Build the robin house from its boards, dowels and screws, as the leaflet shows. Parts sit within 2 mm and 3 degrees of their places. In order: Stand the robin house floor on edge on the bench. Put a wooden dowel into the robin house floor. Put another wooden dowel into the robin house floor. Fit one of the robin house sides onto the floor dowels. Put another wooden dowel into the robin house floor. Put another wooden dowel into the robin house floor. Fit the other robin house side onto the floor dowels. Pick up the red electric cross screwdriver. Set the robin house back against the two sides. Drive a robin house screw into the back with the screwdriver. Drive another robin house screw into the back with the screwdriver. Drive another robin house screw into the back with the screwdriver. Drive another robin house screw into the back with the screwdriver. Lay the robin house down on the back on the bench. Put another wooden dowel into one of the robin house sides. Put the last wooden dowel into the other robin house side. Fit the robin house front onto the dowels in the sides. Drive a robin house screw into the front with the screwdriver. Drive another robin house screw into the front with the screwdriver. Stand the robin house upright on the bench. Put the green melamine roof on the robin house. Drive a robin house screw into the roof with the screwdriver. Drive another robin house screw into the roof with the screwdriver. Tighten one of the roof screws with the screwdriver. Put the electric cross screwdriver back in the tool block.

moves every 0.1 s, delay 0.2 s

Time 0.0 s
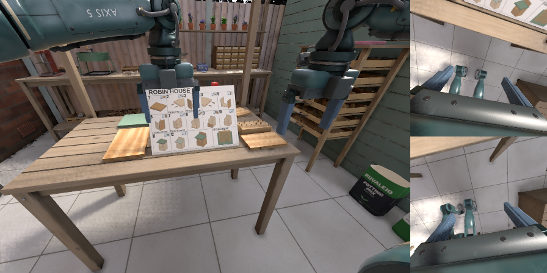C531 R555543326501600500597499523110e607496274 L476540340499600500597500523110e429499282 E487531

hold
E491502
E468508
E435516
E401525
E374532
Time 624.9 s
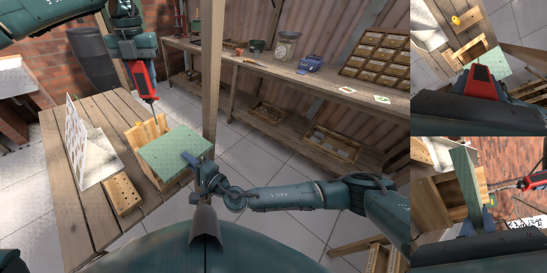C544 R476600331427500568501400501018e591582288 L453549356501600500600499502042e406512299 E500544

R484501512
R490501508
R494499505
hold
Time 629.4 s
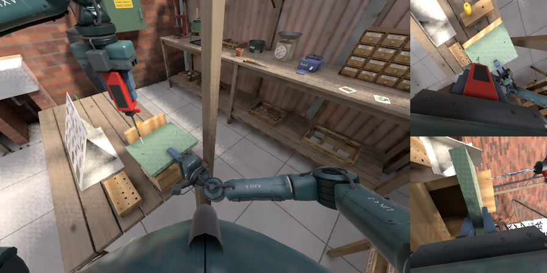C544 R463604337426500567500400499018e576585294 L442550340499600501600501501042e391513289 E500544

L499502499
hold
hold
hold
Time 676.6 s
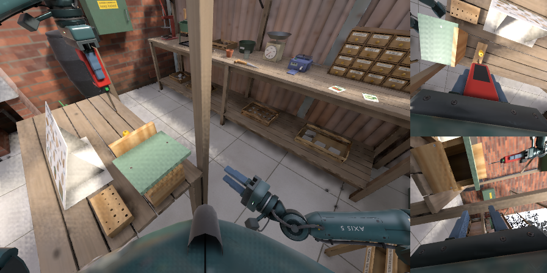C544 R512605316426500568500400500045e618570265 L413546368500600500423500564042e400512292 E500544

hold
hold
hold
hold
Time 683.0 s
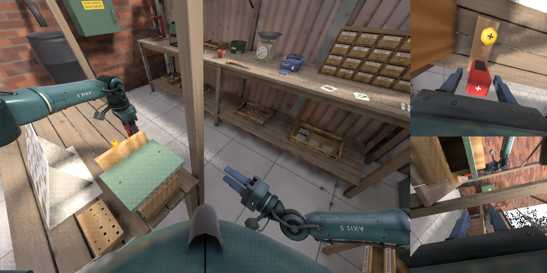C544 R512605316426500568500400500045e618570266 L417607371499600500424500565070e398538300 E500544

L488462486
L478447474
L474446468
L476455470
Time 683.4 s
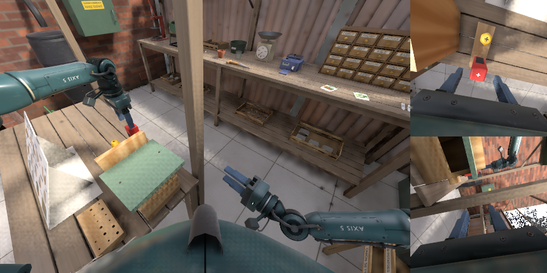C544 R512605316426500568500400500045e618570266 L415593369499600500424500565070e394532297 E500544

L479463475
L482468479
L487477484
L492486490
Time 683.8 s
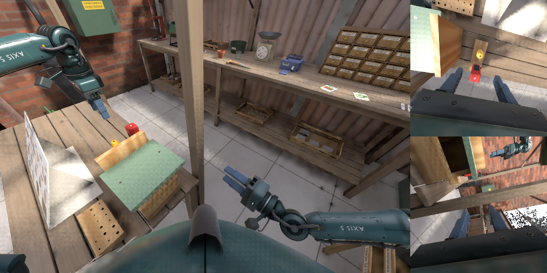C544 R512605316426500568500400500045e618570266 L405573357499600500424499565070e383524285 E500544

L496493495
hold
L500500500
hold
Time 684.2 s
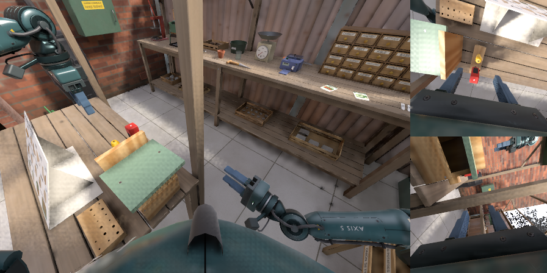C544 R512605316426500568500400500045e618570266 L401565352499600500424500565070e380522281 E500544

hold
L500500500
hold
hold
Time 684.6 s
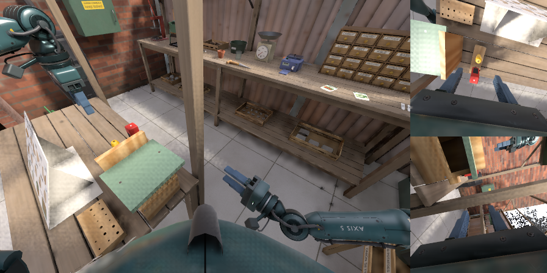C544 R512605316426500568500400500045e618570266 L401565352499600500424500565070e380522281 E500544

hold
hold
hold
hold
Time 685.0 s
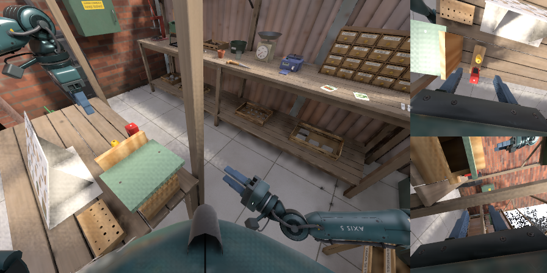C544 R512605316426500568500400500045e618570266 L401565352499600500424500565070e380522281 E500544

done
